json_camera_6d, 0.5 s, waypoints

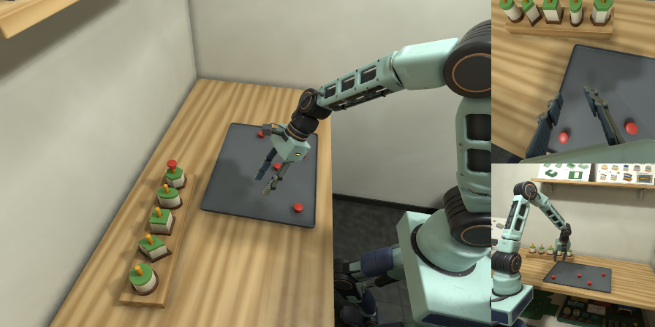R 55 55 889, -44 73 52, -33 -67 66, 51. Base. Camera 1606, 1 -70 -71
{"arm": {"position": [0.055, 0.055, 0.889], "rotation": [-0.835, -0.113, -0.539, -0.335, -0.673, 0.659], "gripper": 0.051}, "base": [0.000, 0.000, 0.000]}

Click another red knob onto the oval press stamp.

{"arm": {"position": [0.173, 0.099, 0.900], "rotation": [-0.724, 0.045, -0.688, -0.581, -0.576, 0.574], "gripper": 0.051}, "base": [0.000, 0.000, 0.000]}
